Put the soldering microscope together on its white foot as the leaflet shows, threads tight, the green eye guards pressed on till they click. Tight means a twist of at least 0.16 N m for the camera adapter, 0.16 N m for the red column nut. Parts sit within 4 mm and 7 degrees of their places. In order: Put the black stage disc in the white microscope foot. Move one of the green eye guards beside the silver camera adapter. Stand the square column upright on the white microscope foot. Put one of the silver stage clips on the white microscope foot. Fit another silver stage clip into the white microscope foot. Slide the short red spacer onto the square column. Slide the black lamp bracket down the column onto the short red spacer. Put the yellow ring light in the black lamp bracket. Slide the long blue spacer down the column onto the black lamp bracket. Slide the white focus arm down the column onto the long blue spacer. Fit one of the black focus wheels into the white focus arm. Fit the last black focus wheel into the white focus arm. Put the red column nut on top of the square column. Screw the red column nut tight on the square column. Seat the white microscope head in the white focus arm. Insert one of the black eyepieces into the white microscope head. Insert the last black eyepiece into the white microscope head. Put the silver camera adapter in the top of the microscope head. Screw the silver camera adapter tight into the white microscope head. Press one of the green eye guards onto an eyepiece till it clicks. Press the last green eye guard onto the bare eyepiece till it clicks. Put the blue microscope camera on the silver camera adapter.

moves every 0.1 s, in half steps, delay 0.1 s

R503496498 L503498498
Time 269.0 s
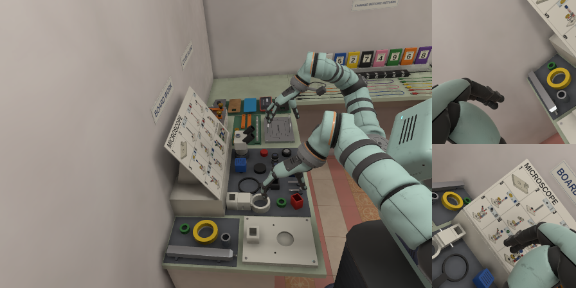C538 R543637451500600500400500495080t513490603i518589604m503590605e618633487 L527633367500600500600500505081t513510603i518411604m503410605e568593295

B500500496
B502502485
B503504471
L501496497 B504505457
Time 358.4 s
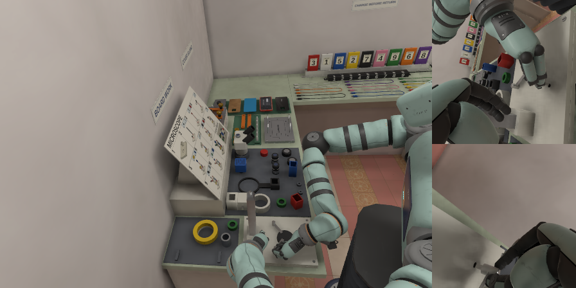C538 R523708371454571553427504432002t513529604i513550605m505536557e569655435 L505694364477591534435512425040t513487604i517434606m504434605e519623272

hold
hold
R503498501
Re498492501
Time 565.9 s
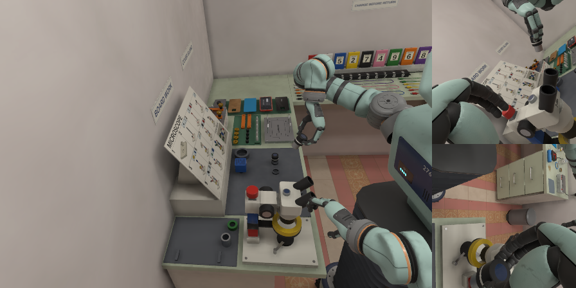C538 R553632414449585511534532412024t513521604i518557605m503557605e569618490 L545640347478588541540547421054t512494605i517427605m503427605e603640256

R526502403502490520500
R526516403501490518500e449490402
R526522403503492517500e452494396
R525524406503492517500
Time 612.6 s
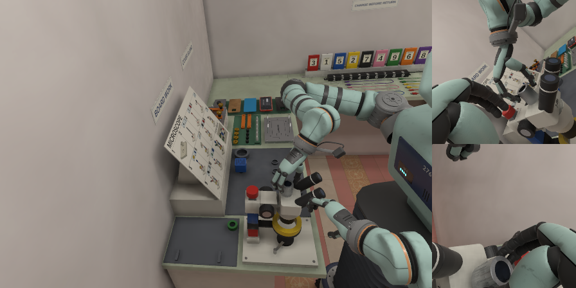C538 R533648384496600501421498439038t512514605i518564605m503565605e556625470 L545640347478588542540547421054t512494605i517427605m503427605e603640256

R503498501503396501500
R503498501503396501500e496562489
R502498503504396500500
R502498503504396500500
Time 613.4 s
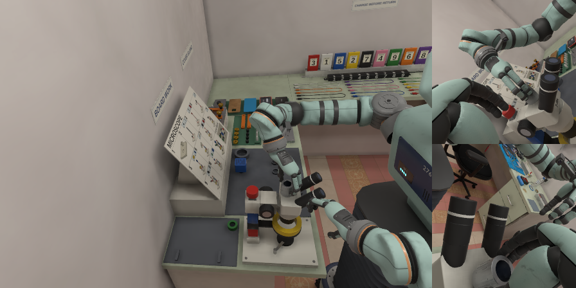C538 R533649385496600501560503420039t512513605i518565605m503565605e552636457 L545640347478588542540547421054t512494605i517427605m503427605e603640256

hold
R502496503500498500500
hold
hold
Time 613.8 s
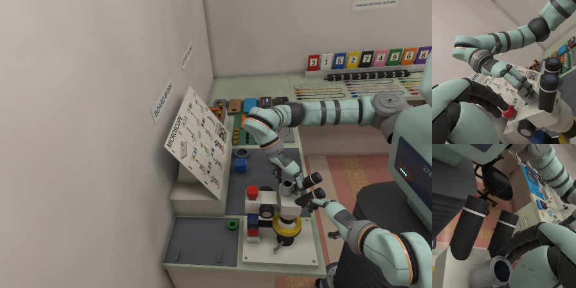C538 R533648385496600500568503426039t512513605i518565605m503565605e551635455 L545640347478588542540547421054t512494605i517427605m503427605e603640256

R505498501501504502500t500504500i500497500m500497500
R505498501501508502500t500506500i500495500m500495500
Rm500495500
Rt500505500i500495500m500495500
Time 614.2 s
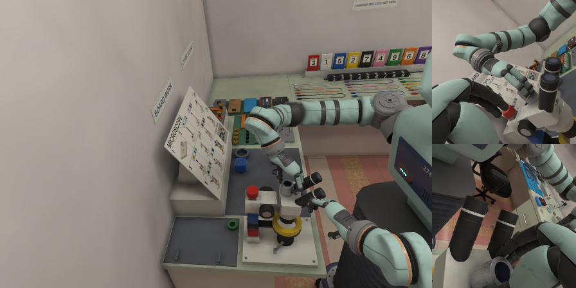C538 R533649384495600501565504424031t513517605i518561605m503561605e551635456 L545640347478588542540547421054t512494605i517427605m503427605e603640256

Rt500500499i500495500m500495500
Ri500495500m500499500
Rt501505499i499498499m500499499
R501498502500508500500t501508499
R502498503498544501500
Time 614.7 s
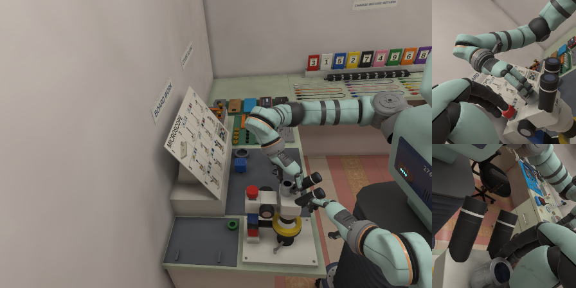C538 R533649384495600501563504422029t513518604i518559605m503560605e551636456 L545640347478588542540547421054t512494605i517427605m503427605e603640256

R504498502497582502500t500506499e513524553
R503498501494600501500i500497500m500498500
R503496501494604501500e516502551
R503498501494604501500
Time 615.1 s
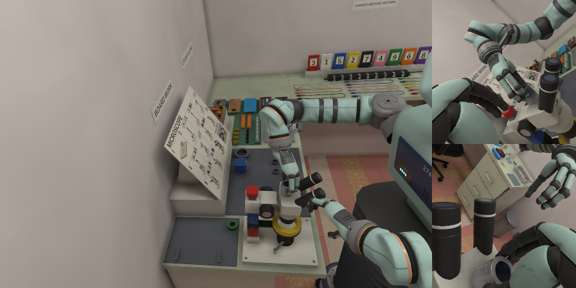C538 R533649384495600502498502400028t512519604i518560605m503561605e555638467 L545640347478588542540547421054t512494605i517427605m503427605e603640256

R502498499494602501500m500497499
R500498500494602501500t502505499e505450513
R500498500494604501500
R501496502493604500500
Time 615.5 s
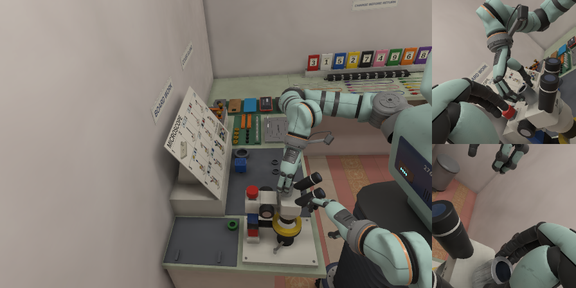C538 R533649384495600502428498430028t512519604i518559605m503560605e556626471 L545640347478588542540547421054t512494605i517427605m503427605e603640256

R501496502493604500500
R500498500496604500500
R502496499496604500500
R501496502494604501500e519404414
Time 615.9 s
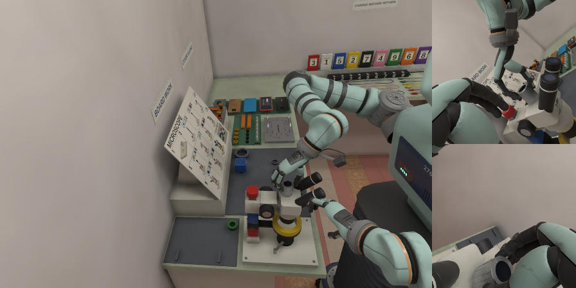C538 R533649384496600501400496501028t512519604i518560605m503560605e557605458 L545640347478588542540547421054t512494605i517427605m503427605e603640256

R501496502495598503500
R501496502497562502500
R502496503498522501500
hold
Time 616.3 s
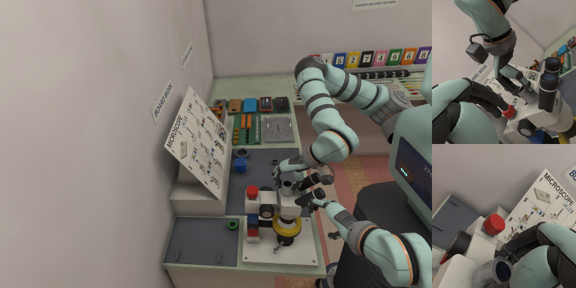C538 R532649384495600501412495546028t512519604i518559605m503560605e561592446 L545640346478588542540547421054t512494605i517427605m503427605e603640256

hold
hold
R503496501500496500500t500504500m500499500
R503496501502486499500t500501500i500499500
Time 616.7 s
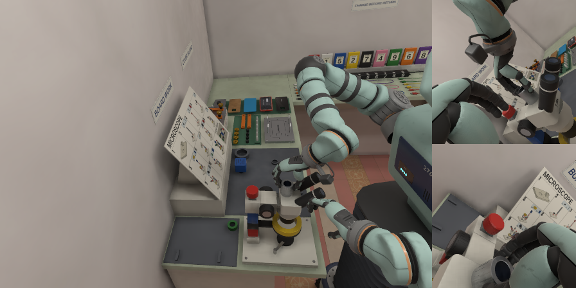C538 R532649384495600501411495545028t513519604i518559605m503560605e561593446 L545640347478588542540547421054t512494605i517427605m503427605e603640256

R504498502502452499500t500499500i500501500m500501500e478552548
R505498501503416498500t500499500m500501500
R505498504504400500500t500498500i500502500m500502500
R503498505504396500500t500497500i500502500m500502500
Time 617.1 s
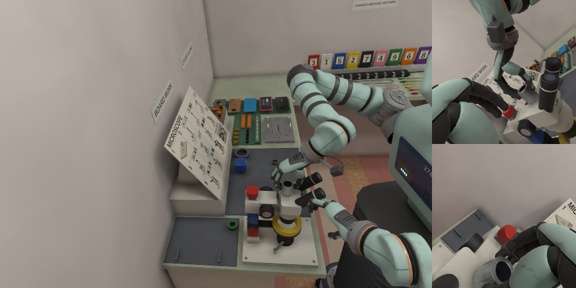C538 R533649384496600501400496493031t513517604i518561606m503562605e557608460 L545640347478588542540547421054t512494605i517427605m503427605e603640256

R504498502504396500500t500496500i500504500m500504500e492614568
R503498501503396498500t500497500i500504500
R501498502503396498500
R502498503502396499500t500499500
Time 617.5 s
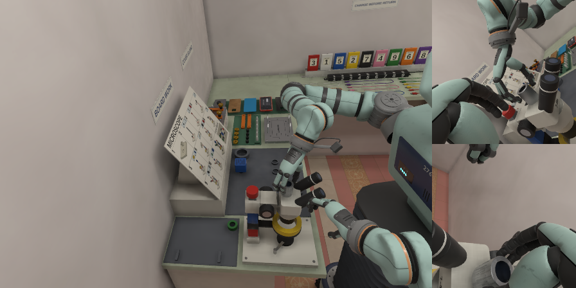C538 R533649384496600502435499424039t513514604i518565606m503565605e556629471 L545640347478588542540547421054t512494605i517427605m503427605e603640256

R504498502504396500500t500499500e495564491
R504498502504396500500m501500500
R501498502504396500500
R501498502504396500500
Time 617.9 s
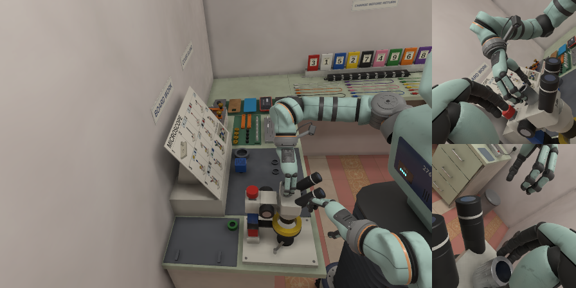C538 R533649385496600501507501400040t513513604i518566606m504565605e554638467 L545640347478588542540547421054t512494605i517427605m503427605e603640256

R503498501504396500500e482496431
R503496501504402500500
R503496501503440501500
R503496501501480502500
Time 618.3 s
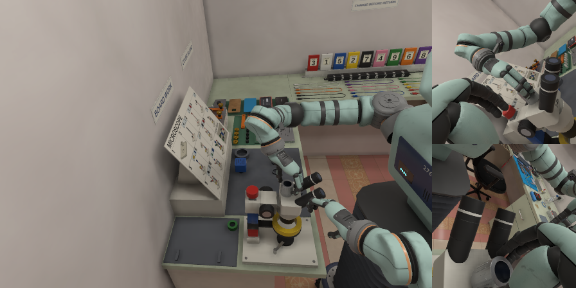C538 R533649384496600500566503425040t513513604i518566606m504565605e551636455 L545640346478588542540547421054t512494605i517427605m503427605e603640256

hold
hold
hold
hold
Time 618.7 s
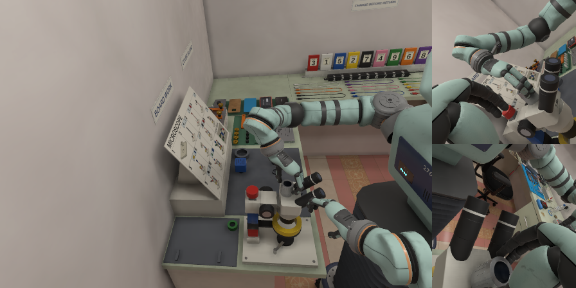C538 R533649384495600501567504426040t513513604i518566606m504565605e551635455 L545640347478588542540547421054t512494605i517427605m503427605e603640256

R504498502500504500500t500505500i500494500m500495500
R502500503500506500500
R502498503500506500500i500494500m500495500
Rt500504500i500494500m500494500
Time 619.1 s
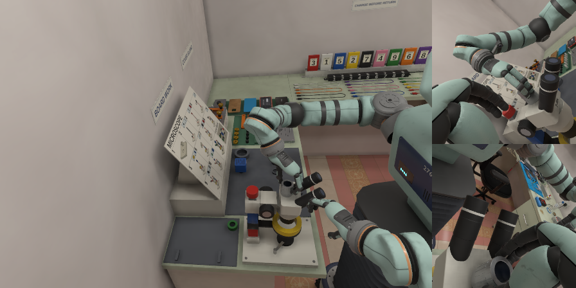C538 R533649384495600501565504424031t513517604i518560606m504561605e551636455 L545640347478588542540547421054t512494605i517427605m503427605e603640256

Rt500499500i500494500m500495500
Rt500501500i499498500m500499500
Rt500505499i499496499m500499499
R500498504500506500500t500507499
R502498503498544501500t500508499i500495499m500498499
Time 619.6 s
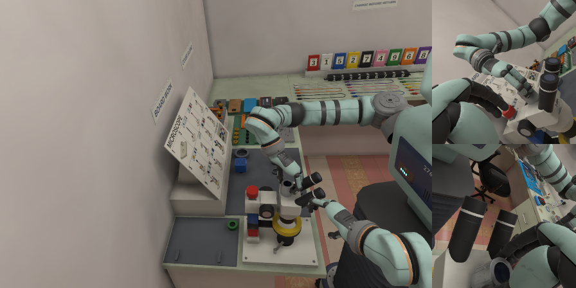C538 R533649384496600501563504423029t513517604i518558606m504559605e551636456 L545640347478588542540547421054t512494605i517427605m503427605e603640256

R501498502497582502500m500497499
R501498502494600501500t501506499
R501498502494604501500e516502554
R501498502494604501500
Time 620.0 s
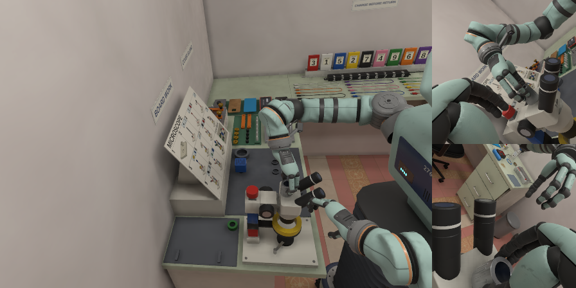C538 R533649384496600502499502400028t512518604i518558606m504559605e555637468 L545640347478588542540547421054t512494605i517427605m503427605e603640256

R503498501494604501500
R503498501494604501500e506450515
R501496502494604501500
R501498502496604500500
